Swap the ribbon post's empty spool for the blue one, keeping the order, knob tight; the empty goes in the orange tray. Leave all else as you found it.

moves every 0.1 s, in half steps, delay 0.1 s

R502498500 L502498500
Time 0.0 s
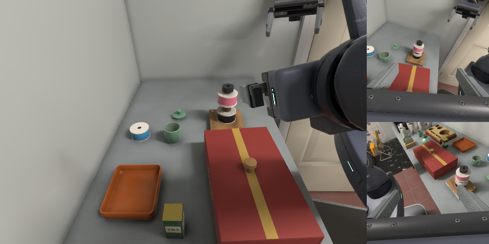C535 R569543410468552421411512544110e654481431 L532537323504544590599484503110e602482279

B500504506
B501513521
L502500496 B501523539
B501530550
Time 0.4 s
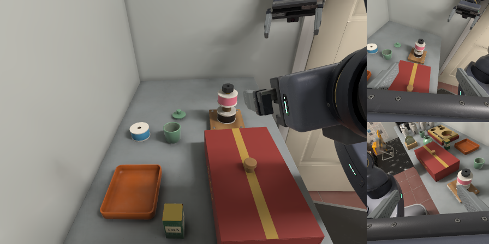C535 R565543404471552419409512540110e651481429 L532536316501544590598484507110e603482276

B502530549
B502523539
R502500504 B501512520
hold
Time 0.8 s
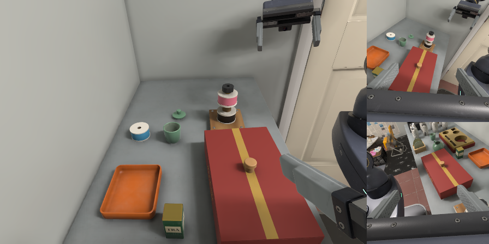C535 R555543381482552417405512528110e637481418 L534537289489544589597483520110e610482259

hold
hold
hold
hold
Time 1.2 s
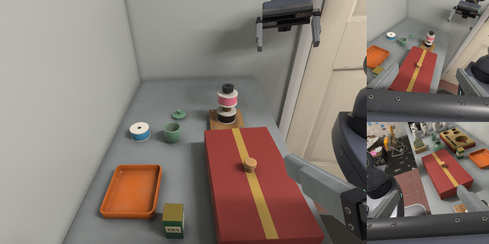C535 R555543381482552417405512528110e636481417 L534537290489544589597484520110e610482258

hold
hold
R501502506500504500468 L501500512496502502460
R499508512502508500500 L500504524492506503460
R496514522504514500500 L500508542488510503460
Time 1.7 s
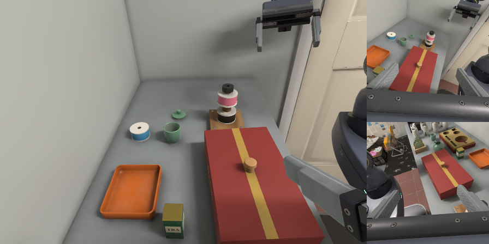C535 R555544382481552417405512530110e637481417 L534537291489545588597485519110e611482258

R493522533508520499500 L498512558482512506500
R492528543508526499500 L497514577477516508460
R493532551510532501500 L498516589473520509464
R491536553510534501500 L497518593473520509500
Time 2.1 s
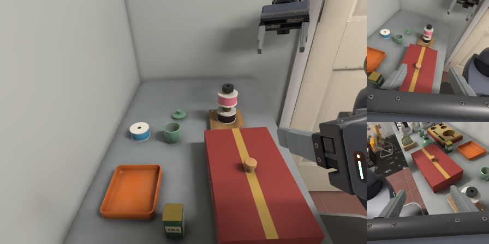C535 R553549390468556424412511545078e640481415 L533540305496557582599491510064e609482259

R491536553510532499500 L494518589473520511500
R489536553510534499500 L495518591473522511500
R489534553512534499500 L494518589473520509500
R491534555512534499500 L495518591471520511500
